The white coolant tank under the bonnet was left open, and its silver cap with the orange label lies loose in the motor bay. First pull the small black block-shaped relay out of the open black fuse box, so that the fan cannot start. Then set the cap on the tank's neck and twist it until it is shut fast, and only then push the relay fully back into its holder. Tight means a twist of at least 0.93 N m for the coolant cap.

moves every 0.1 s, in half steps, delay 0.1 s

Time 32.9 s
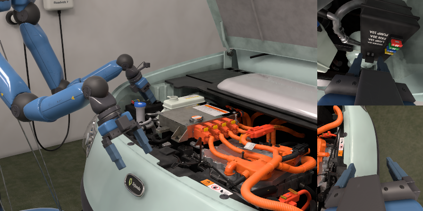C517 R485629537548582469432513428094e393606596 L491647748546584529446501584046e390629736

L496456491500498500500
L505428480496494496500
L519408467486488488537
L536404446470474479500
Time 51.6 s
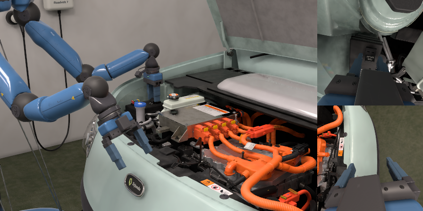C517 R485629537548582469432513428094e393606596 L494649751500600500555500416044e417613743

L499502502
hold
L498498499500500500460
L500500500500500500460
L500500500500500500460
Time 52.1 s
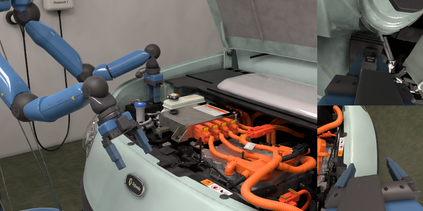C517 R485629537548582469432513428094e393606596 L494650751500600500555500416044e417613744

hold
hold
L500498500500500500472
hold
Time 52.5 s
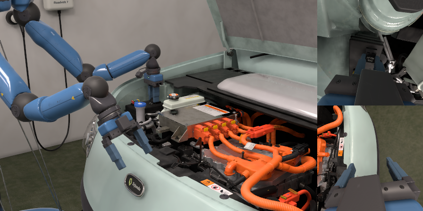C517 R485629537548582469432513428094e393606596 L494650751500600500555500416027e418613744

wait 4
L500494500505500494500
L500488500508500488500
L500484500511500483500
L502482501516500477500
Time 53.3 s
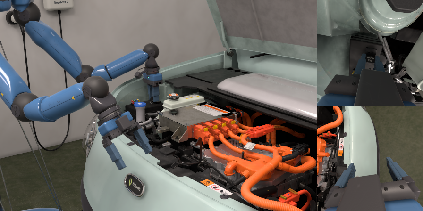C517 R485629537548582469432513428094e393606596 L494648751506600504555500416027e414616742

L503484504518500473500
L506486505519500471500
L508490506522500469500
L508492506523500467500
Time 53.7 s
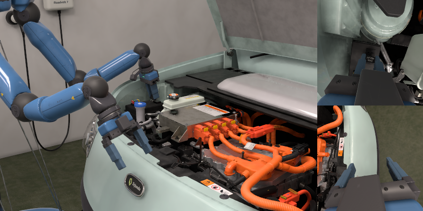C517 R485629537548582469432513428094e393606596 L495645752527595517555500416027e405622739

L508492506523500467500
L508494506523500467500
L508496506521500468500
L506498505520500470500
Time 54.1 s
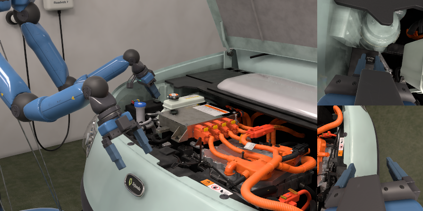C517 R485629537548582469432513428094e393606596 L497643753552579534555500416027e393628736

L506500505519500471500
L505500503517500475500
L504500502514500480500
L500500500509500487500
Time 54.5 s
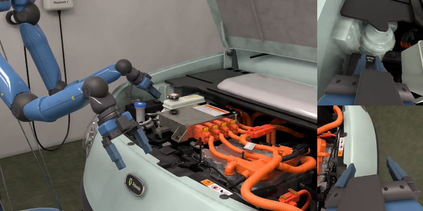C517 R485629537548582469432513428094e393606596 L499643754564564542555500416027e384631735

L500502500504500493500
hold
hold
hold
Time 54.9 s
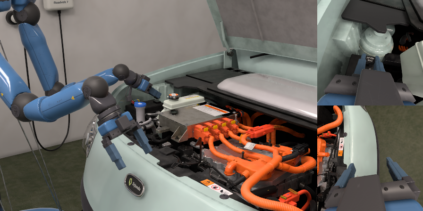C517 R485629537548582469432513428094e393606596 L499644754567560544555500416027e383631735

L497502501498500504500
L497504501497500505500
L499502502497500505500
L501502503498500504500
hold
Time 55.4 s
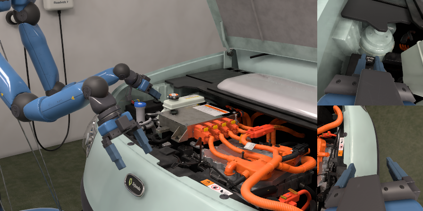C517 R485629537548582469432513428094e393606596 L499644754565563543555500416027e384631736

hold
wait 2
L501500498
L501502498
L498506499
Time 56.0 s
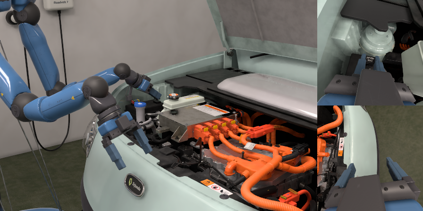C517 R485629537548582469432513428094e393606596 L499645754565563543555500416027e384631736

L498512499
L500516500499500502500
L499520502
L499524502
